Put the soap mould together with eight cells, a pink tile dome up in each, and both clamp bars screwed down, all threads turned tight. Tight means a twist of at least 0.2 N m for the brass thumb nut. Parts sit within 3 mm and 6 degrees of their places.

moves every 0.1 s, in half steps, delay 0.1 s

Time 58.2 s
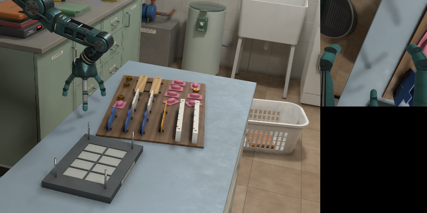C525 R440682636500600500594500465148t500416653i573542653m427542653e398600646

hold
R500494500e500494500
R500484500e500484500
R500474500e500472500
R500474500e500472500
R500484500e500484500
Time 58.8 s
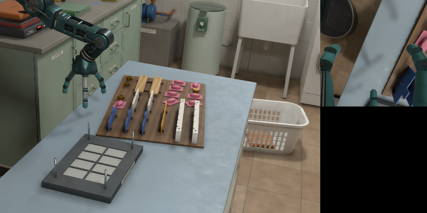C525 R440678636500600500594500465148t500416653i573542653m427542653e398595646

Re500496500
hold
R500500500
hold
hold
B506500507
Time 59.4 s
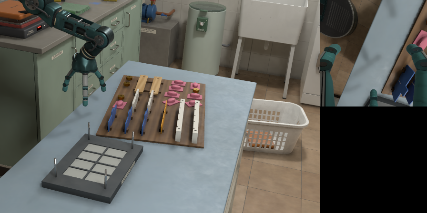C525 R440678636500600500594500465148t500416653i573542653m427542653e398595646

B517500521
B531501538
R509504502 B543502553
B553503564
B560504571
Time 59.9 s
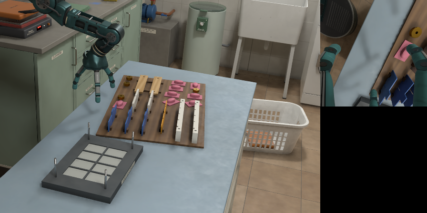C525 R456677648501600500597499477148t500416653i573542653m427542653e416596654

R503502504 B562504574
B561504573
B557504568
B550503559
R498498500 B539502546
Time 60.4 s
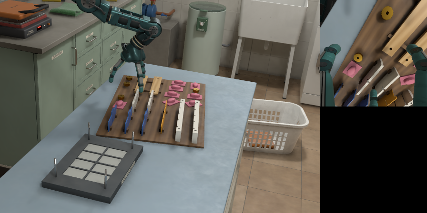C525 R487678679500600500600500502148t500416653i573542653m427542653e446595674

R498498498 B526501531
R494496495 B513501515
R493494493
hold
hold
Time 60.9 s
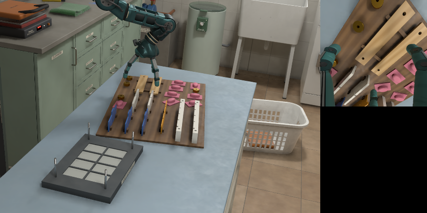C525 R495677689500600500600500510148t500416653i573542653m427542653e453595679

hold
hold
hold
hold
hold
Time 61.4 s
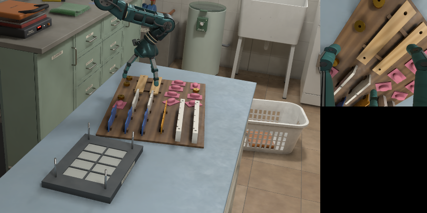C525 R496678689500600500600500510148t500416653i573542653m427542653e453595679

hold
hold
R520500487499516492500t500504500i496498500m504498500 B500500500
R540496471498532482500t500510500i492495500m508495500
R551492451497550475500t500512500i490494500m510494500
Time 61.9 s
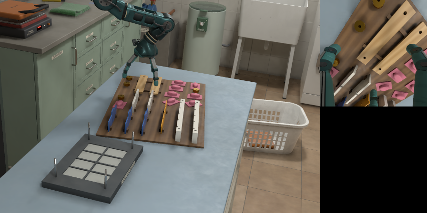C525 R496677689502600500600498506148t500417653i572542653m428542653e452596678

R549488436500564472500t500510500i491495500m509495500
R538488427502572472500t500507500i491495500m509495500
R523490422501574476500t500505500i491495500m509495500
R503492422504574482500t500505500i491495500m509495500
R484496423508574487500t500506500i491495500m509495500
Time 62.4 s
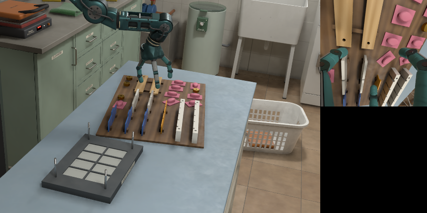C525 R508674670523597490581475447115t500432653i556532653m444532653e442609665

R463502428509576493500t500507500i490494500m510494500
R447506434512578498500t500508500i490494500m510494500
R427510445516576502500t500508500i490494500m510494500
R415514456517574508500t500508500i490494500m510494500
R403518470520572513500t500508500i490494500m510494500
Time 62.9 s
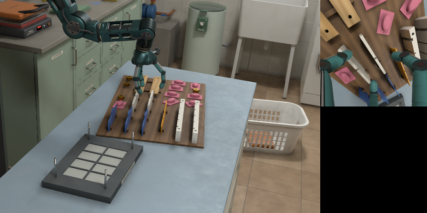C525 R495675653517598487528482406086t500443653i542524653m458524653e423622657

R399518484522568517500t500508500i489494500m511494500
R410516496522554517500t500510500i495497500m505497500
R431512503516540514500t500512500i495497500m505497500
R463508503509522507500t500512500i497498500m503498500
Rt500503499i495497499m505497499
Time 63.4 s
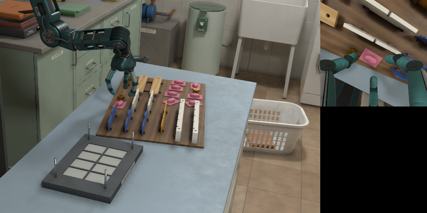C525 R473679651501600499481500402059t500458653i531518653m469518653e407629657

Rt500510497i484491495m516491495
Rt500504500i499500500m501500500
R500502500t500509499i493496498m507496498
R500516500t500500501i507504502m493504502
R502532500500498502500i505503501m495503501
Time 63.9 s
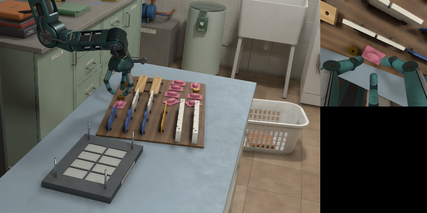C525 R472680651500600500480500402040t500469652i523513651m477513651e407629657

R502546500
R502550500
R500544500
R500532500
R500516500
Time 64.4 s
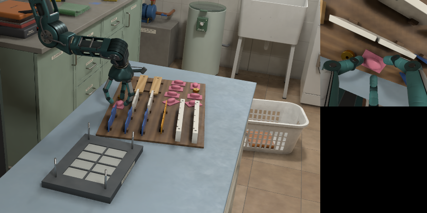C525 R473691651499600500481500402049t500467652i528516652m472516652e408628657

R498506500
hold
Rt500499501
Rt500501501i498499500m502499500
Rt500504500i496498500m504498500
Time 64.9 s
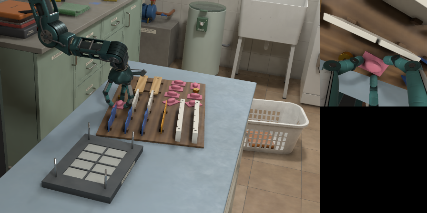C525 R473692651500600500481500402049t500467652i528516652m472516652e408628656

Rt500504500
Rt500505500i496498500m504498500
Ri496498500m504498500
Rt500504500i501500500m499500500
Rt500505500
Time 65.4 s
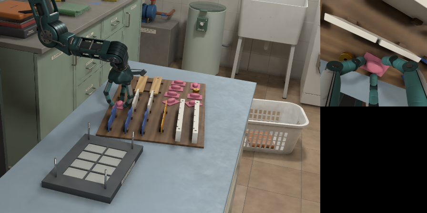C525 R473692651500600500481500402041t500471652i525514653m475514653e408628656

hold
Rt500504500
Rt500504500
Rt500504500
Rt500504500
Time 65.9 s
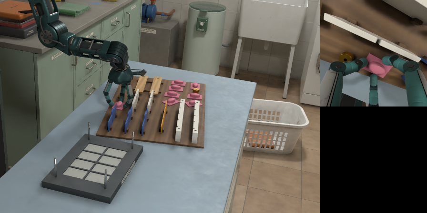C525 R473692651500600500481500402038t500477652i526515652m474515652e408628656

Rt500504500
Rt500504501
Rt500503501
Rt500504501
Rt500504500
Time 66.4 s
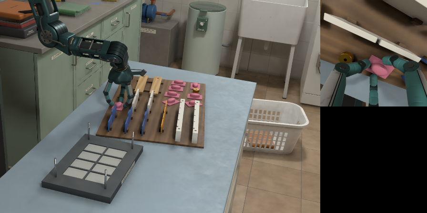C525 R472692651500600500481500402034t500484652i526515652m474515652e408628657

Rt500504500
Rt500504500
Rt500504501
Rt500504501
Rt500504501
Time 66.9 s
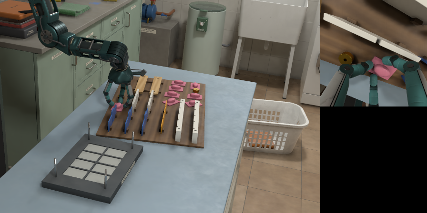C525 R473692651500600500481500402030t500491652i526515652m474515652e408628657

hold
Rt500502498i494497498m506497498
R500502498t500504497i491495497m509495497
R500490500
R500476500
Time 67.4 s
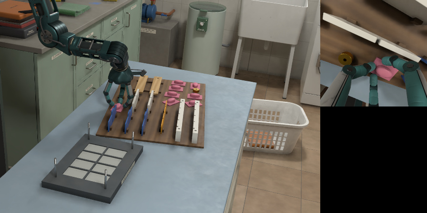C525 R472692651500600500481500402024t500496650i525514652m475514652e408628657

R500456500
R500446500
R500460500
hold
hold
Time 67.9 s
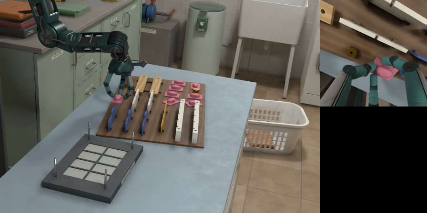C525 R472682651500600500481500402024t500497650i525514652m475514652e407628657

hold
R500500500
R500496498500502498500
R503476492499506494500
R507456479499514490500
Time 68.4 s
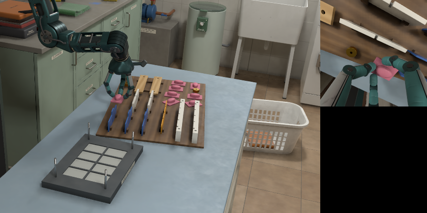C525 R473682651500600500480500402024t500497650i525514652m475514652e407629657

R515448450498530486500
R523454420498548484500
R526466401498558482500
R523476394498560484500
R517486389500560486500
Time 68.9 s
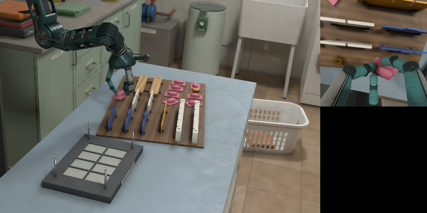C525 R478670631514599495442505419024t500497650i525514652m475514652e405629652

R511490389500560488500
R503496389501560490500
R497500389503558494500
R491502388504556499500
R487504387504554501500
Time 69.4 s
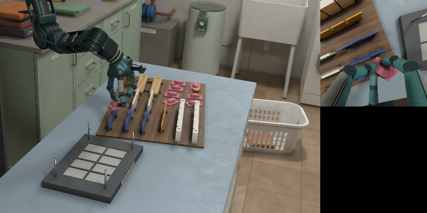C525 R479669601517598490410511459023t500498649i525514652m475514652e406626644

R481508390506554503500
R475514392510554503500
R468520395509552505500
R466528398511550508500
R464542406511546510500
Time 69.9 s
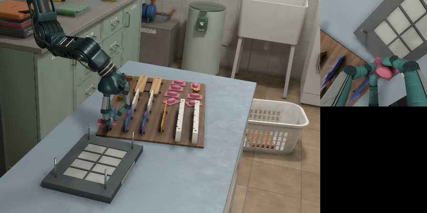C525 R473672576509599492400509501023t500498649i525514652m475514652e409622634

R467554417511540510500
R475562444509526509500
R487556474507512507500
R495536493503504505500
hold
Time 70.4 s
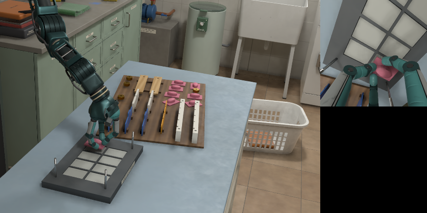C525 R467686561500600500404500527023t500498649i525514652m475514652e414612619

hold
hold
hold
hold
R500502500501500490500
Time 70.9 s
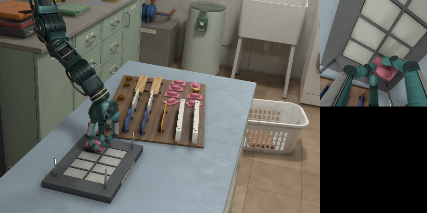C525 R466686561500600500404500527023t500498649i525514652m475514652e414612619

R500504500502502482500
R498506500502502484500
R500506500
R498504498
R496502497
